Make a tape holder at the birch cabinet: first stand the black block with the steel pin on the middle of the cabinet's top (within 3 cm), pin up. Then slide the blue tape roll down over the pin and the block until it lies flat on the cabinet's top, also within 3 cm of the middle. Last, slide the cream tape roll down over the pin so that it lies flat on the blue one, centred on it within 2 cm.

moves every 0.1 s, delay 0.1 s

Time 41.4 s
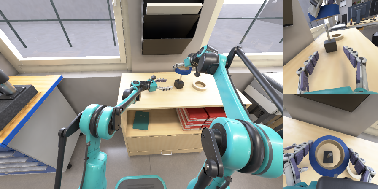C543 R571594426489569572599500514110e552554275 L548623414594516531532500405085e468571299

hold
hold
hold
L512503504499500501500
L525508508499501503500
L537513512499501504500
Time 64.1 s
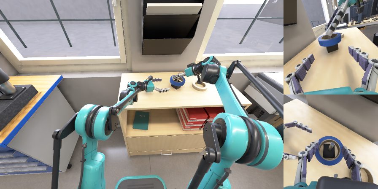C543 R569609421468571563589500545078e555556279 L543623413593516534534500406112e467570298

hold
hold
R498502500
R497505501
R497509502
R498510501
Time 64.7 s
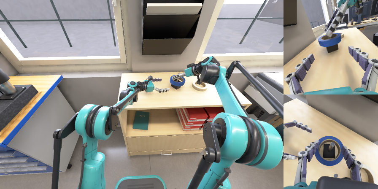C543 R568611421468571563589500545078e555556279 L543623413593515533533500406112e466570298

R499511500
R499511499
R500512499497500505500
R501512500495499508500
R501511500496499504500
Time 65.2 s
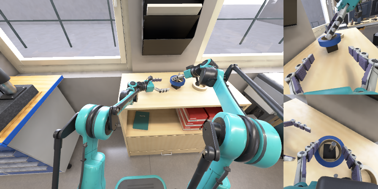C543 R569612423468569565590500544079e556556281 L543622414593515533533501406112e467570299

R499511499499499496500
R497511498502500489500
R497511498503500487500
R499510499500499493500
R502510501496499503500
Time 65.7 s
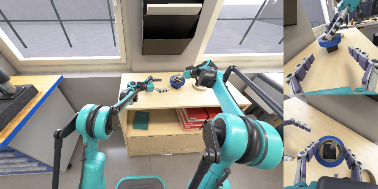C543 R568613422471569566590496544080e555556279 L543623414593515533533501406112e467570299

R504510502492499510500
R503510501492499511500
R501510500495499505500
R499509499499499496500
R497509498502500489500
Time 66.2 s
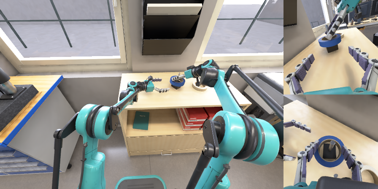C543 R569613423465569563589504545079e557557282 L543623414593515533533500406112e467570299

R497509498504500487500
R499508499501499493500
R502508501497499502500
R504508502493499509500
R503508501492499511500
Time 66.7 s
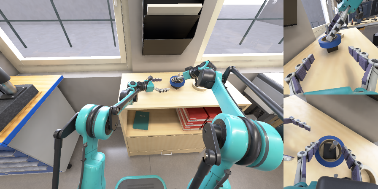C543 R568614422470569566590497544079e556556280 L543622414593515533533500406112e467570299

R501508500495500505500
R499508499500500496500
R497508498503500489500
R497507498504500488500
R499508499501499494500
